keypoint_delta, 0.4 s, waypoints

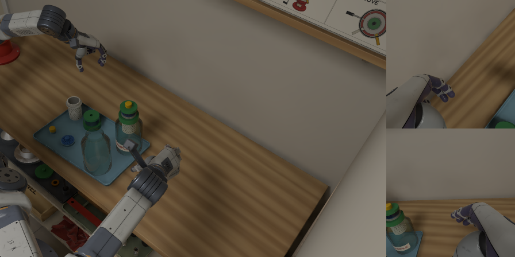R -22 870 702, -37 74 57, 77 -10 63, 96, tips 15 -12 123, 21 106 124, 4 106 125, -13 107 122, -28 104 102. L -259 861 1088, 0 100 0, -78 0 -62, 58, tips 15 -10 124, 24 -83 125, 6 -84 125, -10 -40 66, -21 -39 60. Base. Camera 1111, 8 72 69, 99 -11 0

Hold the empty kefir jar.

R416630521469414565485417543t500500500 L442603489490499508510499495t500501500i500500500m500500500r500500500l500500500
